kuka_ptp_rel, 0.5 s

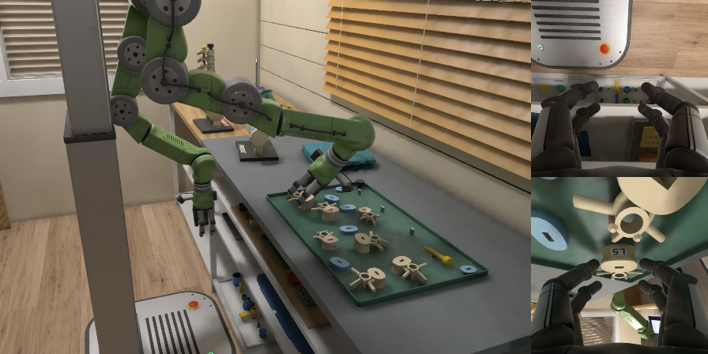R joints 12 -10 70 19 156 134 -93, 420 -165 792, -32 49 -81, -84 -54 0, 56, tips 18 -36 147, 18 36 146, -18 36 146, -18 -36 146. L joints -4 -19 -11 87 162 67 76, 208 189 532, 0 0 -100, 0 100 0, 59, tips 18 38 146, 18 -38 147, -18 -38 146, -18 38 147. Torso joints 717. Base. Camera -92 -1198 1320, 33 86 -39, 94 -35 2

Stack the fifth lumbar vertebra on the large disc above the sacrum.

R: PTP_REL {A1 -0.01, A2 0.78, A3 -0.85, A4 -0.36, A5 0.13, A6 -0.22, A7 0.01}
R: GRIP(30.5)
R: SET_thumb({thumb_x 0.0, thumb_y 30.8, thumb_z -12.8})
R: SET_index({index_x 0.0, index_y -42.2, index_z -19.7})
R: SET_middle({middle_x 0.0, middle_y -41.3, middle_z -18.8})
R: SET_ring({ring_x 0.0, ring_y 41.3, ring_z -18.8})
L: GRIP(59.5)
